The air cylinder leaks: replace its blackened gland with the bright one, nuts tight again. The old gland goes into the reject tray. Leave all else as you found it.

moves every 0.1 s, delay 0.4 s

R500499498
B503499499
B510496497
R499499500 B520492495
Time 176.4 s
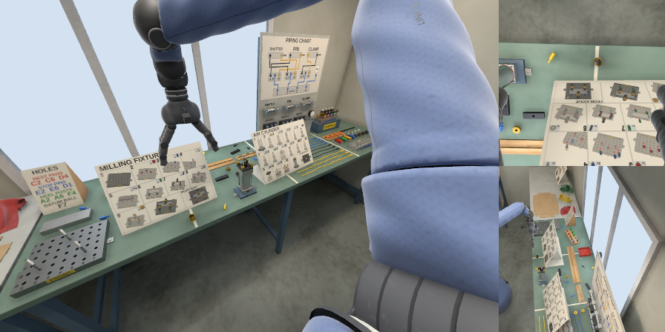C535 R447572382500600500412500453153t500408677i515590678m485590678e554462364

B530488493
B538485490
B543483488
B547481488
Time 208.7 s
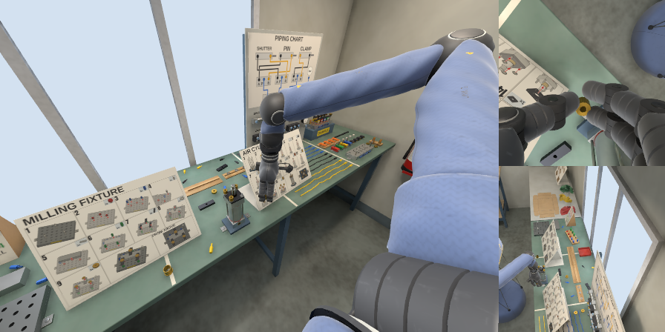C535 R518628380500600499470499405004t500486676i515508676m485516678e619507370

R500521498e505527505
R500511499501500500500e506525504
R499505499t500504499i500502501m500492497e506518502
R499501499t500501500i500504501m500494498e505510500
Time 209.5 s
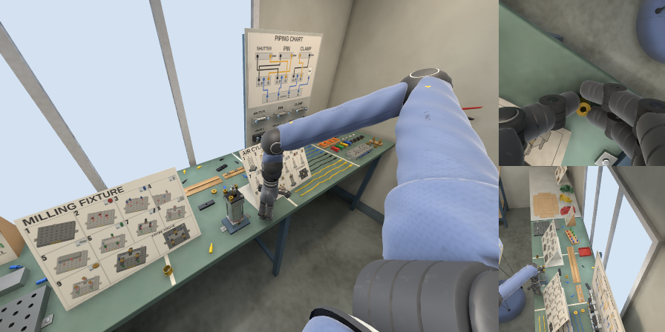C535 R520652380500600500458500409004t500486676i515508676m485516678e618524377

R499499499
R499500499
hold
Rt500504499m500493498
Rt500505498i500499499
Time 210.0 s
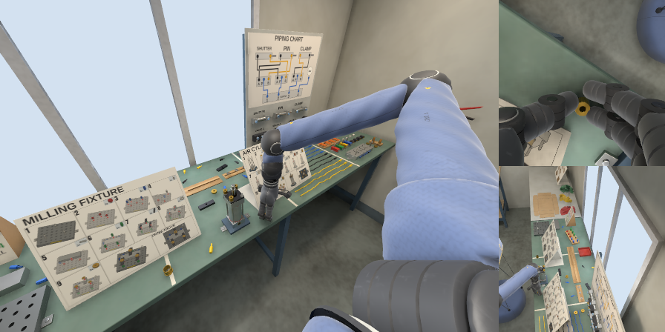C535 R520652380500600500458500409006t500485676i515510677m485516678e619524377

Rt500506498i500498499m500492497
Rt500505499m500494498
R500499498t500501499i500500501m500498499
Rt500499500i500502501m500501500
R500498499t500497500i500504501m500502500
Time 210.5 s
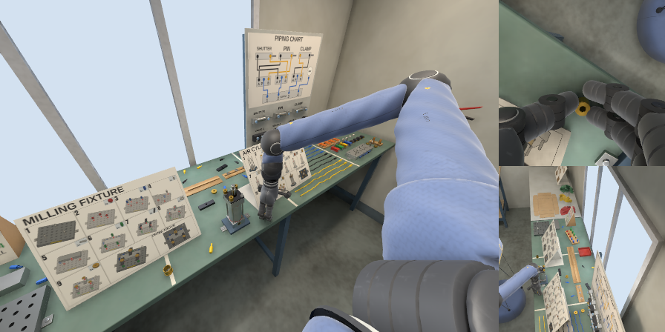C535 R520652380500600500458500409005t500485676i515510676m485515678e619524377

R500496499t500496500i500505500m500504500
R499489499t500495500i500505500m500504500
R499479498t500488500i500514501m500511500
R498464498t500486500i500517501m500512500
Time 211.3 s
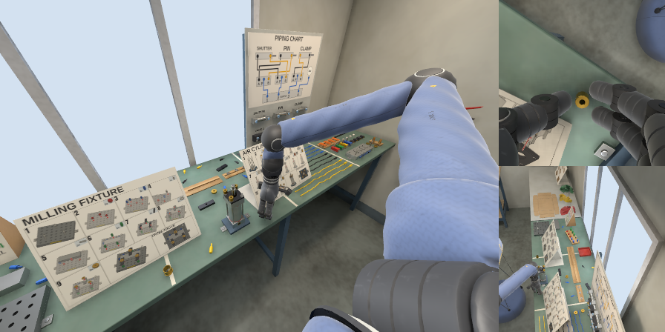C535 R520644380500600500458500409031t500472677i515524678m485527678e621521375

R490442497i500501500e498475491
R487443497e494473492
R483447496e488470493
R472458495e475459494
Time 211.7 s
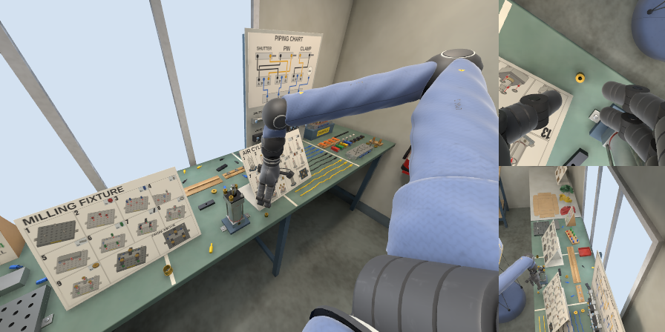C535 R518620380500600500458500409042t500467676i515531678m485531678e622510370

R460470494e463459500
R450483493e453469508
R445492493e449480514
R443495493e448485514
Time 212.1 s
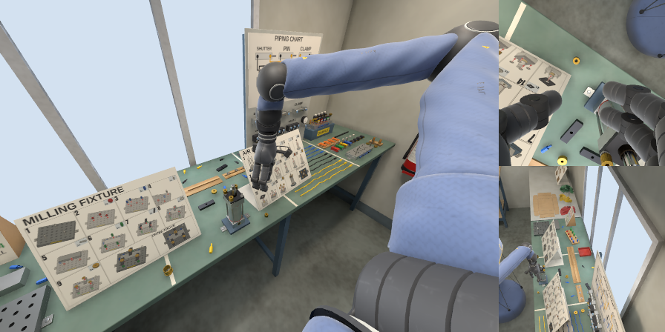C535 R510599379500600500458500409042t500467676i515531678m485531678e616496366

R446496492e450489513
R456502493e460496512
R468508495e472502511
R483515496
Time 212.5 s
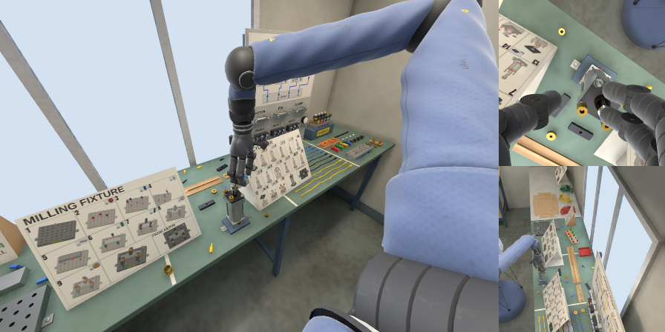C535 R488595376501600500458500409042t500467676i515531678m485531678e593483371

R494516498
R499511499
hold
hold
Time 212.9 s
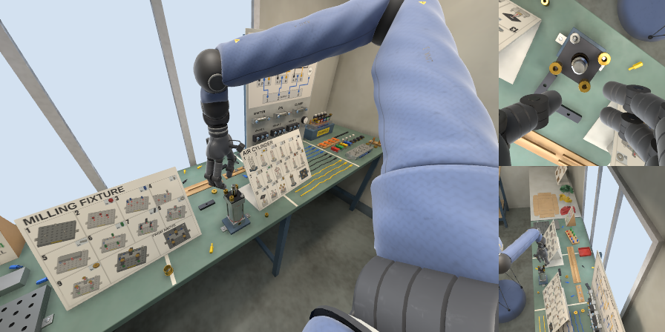C535 R474598375501600500458500409042t500467676i515531678m485531678e579482375

hold
hold
R500505499t500504500i500496500m500496500
R501511499t500512500i500488500m500488500
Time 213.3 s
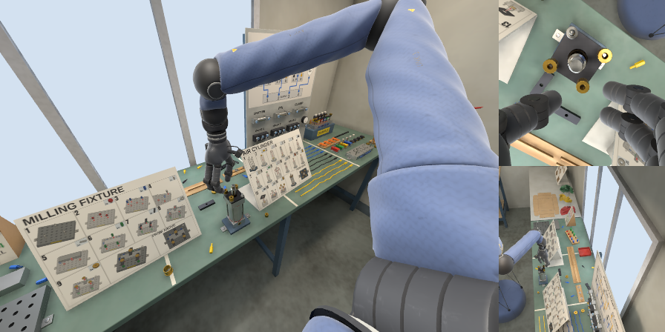C535 R474601374500600500458500409042t500467676i515531678m485531678e578484376

R501513499m500488500
R500512499t500512500i500488500m500487500
R499509498t500501500i500499500m500498500
R499506498t500505499i500496499m500496499e500503502
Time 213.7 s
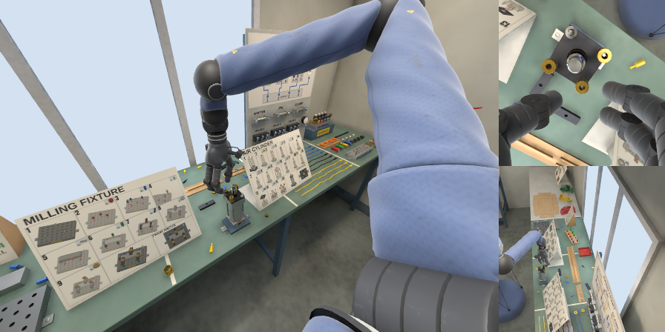C535 R474604375500600500458500409033t500471677i515527678m485527678e578485378

Rt500502500i500498500m500499500
Rt500504499i500496499m500496499
Rt500502500i500498500m500497500
R500499499i500499500m500499500
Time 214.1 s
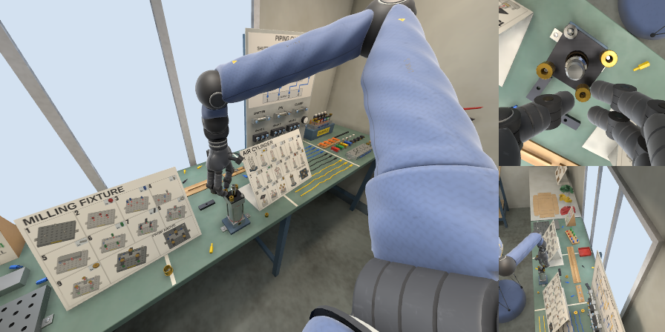C535 R474608375500600500458500409016t500480676i515519678m485518678e577487379

R500498499t500504499i500497499m500497499
R500496499t500508497i500494498m500495498
R499491498i500493498m500494498
R498486499500499500500t500507497i500491497m500495498
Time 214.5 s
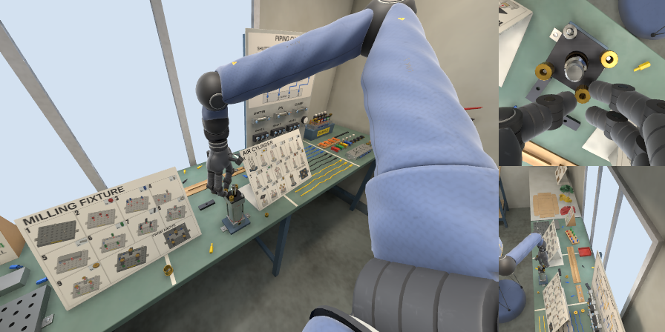C535 R474608375500600500458500409010t500483676i515517678m485515678e577487379

R494484504500497500500t500506498
R490486511500494500500
R482494521500489500500m500499500e485497502
R475501529500485500500i500490497e476499505
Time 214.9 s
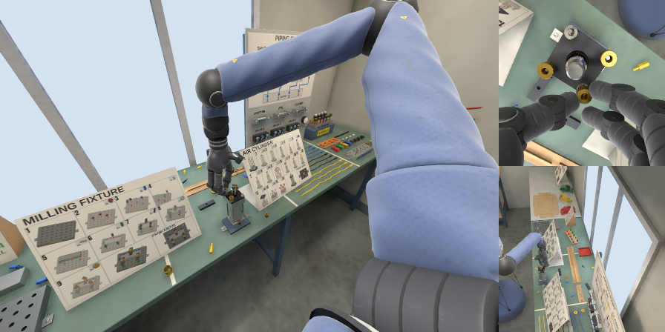C535 R474605375500600500458500409004t500486675i515517678m485509676e577486378

R472508532501483500500e471503507
R471513531501482500500e470507509
R472521528501482500500e468512511
R472528526501482500500e467515512
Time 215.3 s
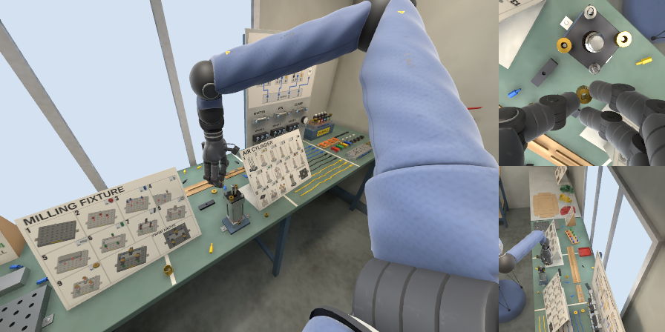C535 R467603384500600499472499404003t500487675i515516678m485508675e571484379

R473534523501483501500e467519513
R473537521501484501500e467521513
R474538520501484501500e468526513
R474539520501484501500e472538517
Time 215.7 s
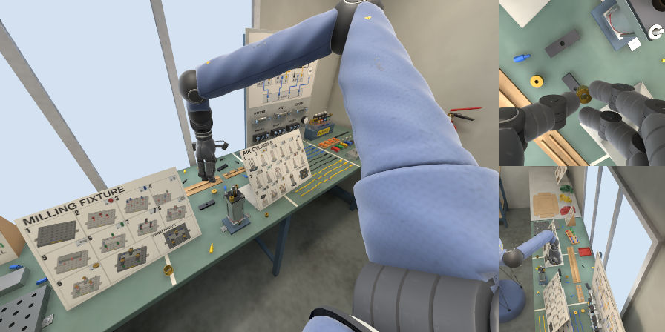C535 R456611396501600499498499400003t500486675i515516678m485507675e557487382

R476540518501485501500e475540517
R480541515501488501500
R487541509501492501500
R494539503
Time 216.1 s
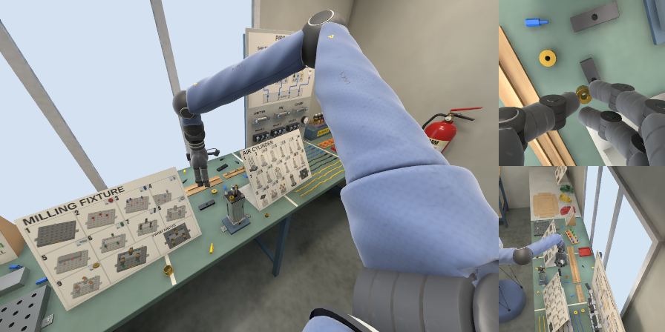C535 R445627406501600499522499402003t500486675i515516678m485507675e543498388

R499531499501499500500
R500521498
R499511498
R500506498i500489496m500499500
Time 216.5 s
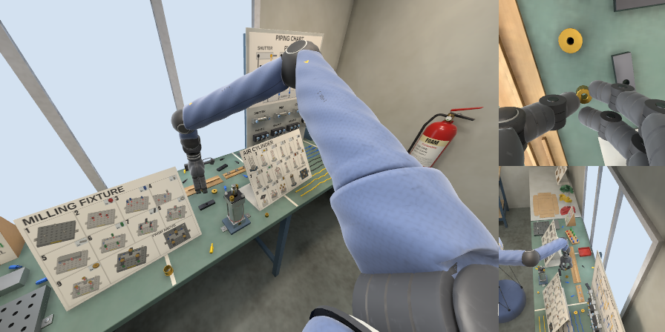C535 R439645411500600499534499406003t500486675i515516678m485507675e535510392

hold
R500499499
hold
hold
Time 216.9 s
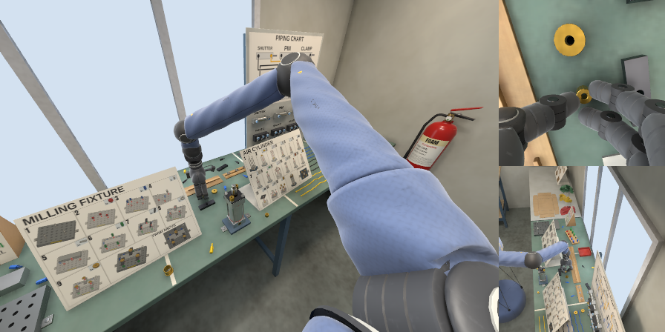C535 R439652411501600500534500406003t500486675i515516678m485507675e534515393

Rt500503499i500495498
R499498499t500499500i500499500
Rt500499500i500502500m500502500
R500496498t500498500i500503500m500503500
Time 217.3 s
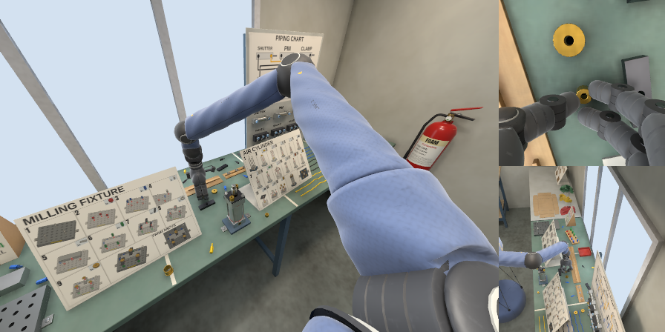C535 R439652411501600500534500406003t500486675i515516678m485506675e534515394

R500490498t500497500i500504500m500505501e501494498
R500481499t500492500i500508500m500512501
R501467497500498500500t500484501i500514500m500520502
R504455495500496500500i500510500m500518502
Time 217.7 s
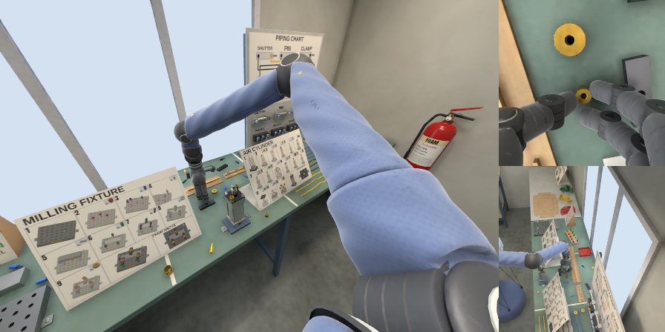C535 R439652411501600500534500406006t500484676i515518678m485508675e534514393

R510450490500492500500m500512501e518470490
R517451485500488500500m500506501e522468488
R521453481500485500500e525468487
R523454479500483499500e527470486
